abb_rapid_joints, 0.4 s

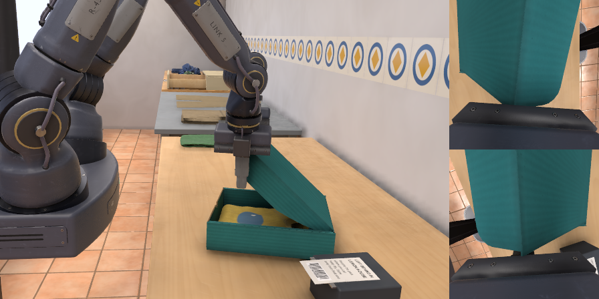R joints -29 37 -18 108 1 36 -62, 441 -75 166, 4 17 -98, 97 -24 0, 0. L joints -29 45 -37 94 19 51 -115, 493 147 166, -4 -17 -98, -97 24 -1, 0. Torso joints 579. Base. Camera 274 -937 458, 14 96 -25, 99 -14 3
T_ROB_R: MoveAbsJ [-29.5,37.1,-18.2,107.8,0.5,36.5,-62.2], vmax, fine, tool0;
T_ROB_R: g_MoveTo 0.0;
T_ROB_L: MoveAbsJ [-29.5,44.8,-36.7,94.3,19.2,51.2,-115.0], vmax, fine, tool0;
T_ROB_L: g_MoveTo 0.0;
Set_torso [579.1];
Set_base [0.0,0.0,0.0];

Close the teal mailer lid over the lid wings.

T_ROB_R: MoveAbsJ [-29.8,37.8,-18.0,108.2,0.8,35.5,-61.6], vmax, fine, tool0;
T_ROB_L: MoveAbsJ [-29.8,45.0,-36.4,95.3,19.2,50.2,-114.9], vmax, fine, tool0;
Set_base [0.0,-0.1,0.0];
